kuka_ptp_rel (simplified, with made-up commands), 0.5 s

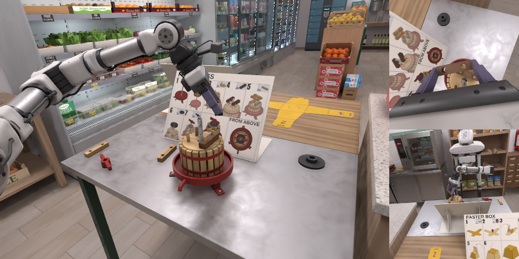R joints -45 99 72 106 80 75 -8, 756 -163 234, 28 -41 -87, -83 -56 0, 79. Torso joints 579. Camera 241 -484 449, 71 56 -43, 59 -80 -7

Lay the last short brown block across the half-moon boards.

PTP_REL {A1 -7.98, A2 -9.84, A3 -3.52, A4 0.58, A5 -8.44, A6 9.54, A7 32.17}
GRIP(65.9)
